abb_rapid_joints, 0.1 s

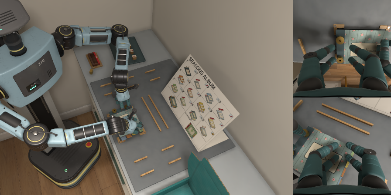R joints 74 1 -88 55 -79 50 -131, 546 157 74, 6 64 -77, 100 -9 0, 17, tips 19 -16 131, 19 17 131, -19 16 131, -19 -16 131. L joints 73 56 -79 115 -100 91 26, 428 208 98, 0 0 -100, 85 -53 0, 33, tips 18 25 131, 19 -24 131, -19 -24 131, -19 25 131. Torso joints 672. Base. Camera 903 -374 1132, -30 53 -79, 84 54 4
T_ROB_R: MoveAbsJ [74.5,0.9,-87.6,54.6,-78.9,49.7,-131.1], vmax, fine, tool0;
T_ROB_R: g_MoveTo 16.6;
T_ROB_R: Set_thumb [18.7,-16.2,130.6];
T_ROB_R: Set_index [18.6,16.5,131.2];
T_ROB_R: Set_middle [-18.6,16.5,131.1];
T_ROB_R: Set_ring [-18.6,-15.6,131.2];
T_ROB_L: MoveAbsJ [73.2,56.2,-78.5,114.8,-99.5,91.5,25.6], vmax, fine, tool0;
T_ROB_L: g_MoveTo 32.7;
T_ROB_L: Set_thumb [18.3,24.7,131.0];
T_ROB_L: Set_index [18.6,-24.3,130.7];
T_ROB_L: Set_middle [-18.6,-24.4,130.8];
T_ROB_L: Set_ring [-18.6,24.6,130.8];
Set_torso [672.2];
Set_base [0.0,0.0,0.0];

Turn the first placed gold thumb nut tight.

T_ROB_R: MoveAbsJ [73.7,0.4,-87.7,53.5,-78.9,49.4,-132.0], vmax, fine, tool0;
T_ROB_R: g_MoveTo 16.9;
T_ROB_R: Set_thumb [18.7,-16.1,130.3];
T_ROB_R: Set_index [18.6,16.5,131.6];
T_ROB_R: Set_middle [-18.6,18.1,132.0];
T_ROB_R: Set_ring [-18.6,-18.4,132.9];
T_ROB_L: MoveAbsJ [72.3,55.3,-77.6,115.0,-100.0,92.0,51.0], vmax, fine, tool0;
T_ROB_L: g_MoveTo 33.1;
T_ROB_L: Set_thumb [18.2,24.7,130.9];
T_ROB_L: Set_index [18.6,-24.1,130.7];
T_ROB_L: Set_middle [-18.6,-23.7,130.4];
T_ROB_L: Set_ring [-18.6,23.8,130.4];
Set_base [0.1,0.0,0.0];
